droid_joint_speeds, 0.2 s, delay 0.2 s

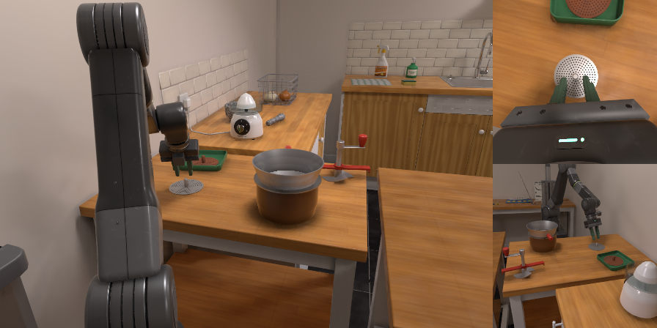R joints -30 36 84 -5 35 11, 616 236 963, 40 17 -90, 39 -92 0, 30. Torso joints 421. Base. Camera -251 -302 1398, 86 33 -38, 34 -94 -2

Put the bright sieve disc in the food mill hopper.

[0.00, 0.11, -0.03, -0.01, -0.09, 0.01, 0.73, 0.000, 0.000, 0.000, 0.00]
